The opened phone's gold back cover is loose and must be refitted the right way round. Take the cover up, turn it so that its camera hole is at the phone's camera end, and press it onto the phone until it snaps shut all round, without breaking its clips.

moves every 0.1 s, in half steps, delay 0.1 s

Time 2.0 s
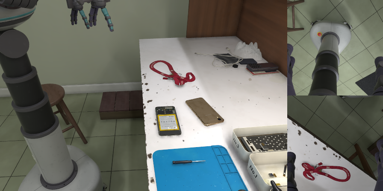C533 R466547424500600500427500568083t500450596i508549597m492549597e431461421 L436558469500600500573500432083t500550596i508451597m492451597e394496500

hold
R507500496500502500500t500502501i500499501m500499501
R520502491501504497500t500510503i500492502m500492502
R541506483504508495500t500501500i500498500m500498500
R565510474506512494500t500507502i500494502m500494502
R584514466507514492500t500517502i500487502m500487502
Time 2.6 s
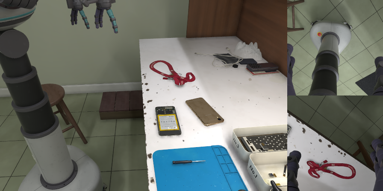C533 R475549420503600502431500572079t500455598i508545598m492545598e440462419 L436558469500600500573500432083t500550596i508451597m492451597e394496500

R595516462506518490500t500501500i500499500m500499500
R600516457506520490500t500507501i500494501m500494501e573528474
R601516456508520489500t500488496i500509497m500509497e570532474
R600514457508518489500
R601514459508518489500
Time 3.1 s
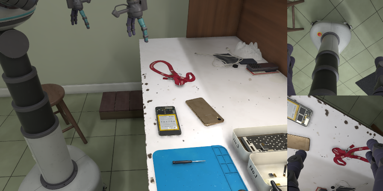C533 R502553409513599508444501583075t500457597i508543598m492543598e459469411 L436558469500600500573500432083t500550596i508451597m492451597e394496500

R601516459508520489500
R601516459508520489500
R602516458508520489500t500499500
R602514458508518489500i500501500m500501500e550572475
R595514462508518489500
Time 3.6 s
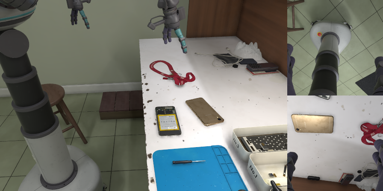C533 R530558398523597512460499592083t500452596i508547597m492547597e474485402 L436558469500600500573500432083t500550596i508451597m492451597e394496500

R588512466507516492500
R569508472505512493500
R547504481503508494500
R527500492503506496500
hold
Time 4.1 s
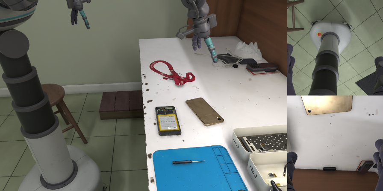C533 R546560392530595513470496595083t500452596i508547597m492547597e481502396 L436558469500600500573500432083t500550596i508451597m492451597e394496500

hold
R500500500
hold
hold
R498502501 L500502500
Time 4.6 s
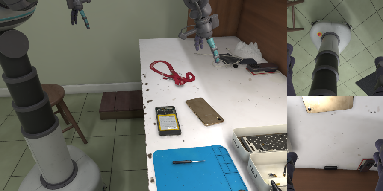C533 R546560392530595513470496595083t500452596i508547597m492547597e481503396 L436558469500600500573500432083t500550596i508451597m492451597e394496500

R498510501e499510503 L500512500e500512500
R500522500e499524503 L499524498e500524500
R500536500e500534500 L499534498e500534500
R500544500e500540500 L500544500e500540500
R499548498e500544500 L498548501e500544500
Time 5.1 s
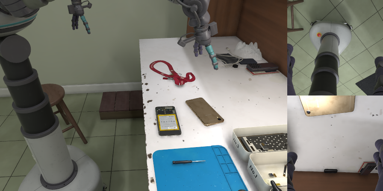C533 R546568392530595513470496595083t500452596i508547597m492547597e481510396 L436566469500600500573500432083t500550596i508451597m492451597e394503500

R500542500e500542500 L498544501e500542500
R500540500e500540500 L500540500e500540500
R500536500e500536500 L500536500e500538500
R500532500e500532500 L500530500e500534500
R500530500e500530500 L500530500e500532500
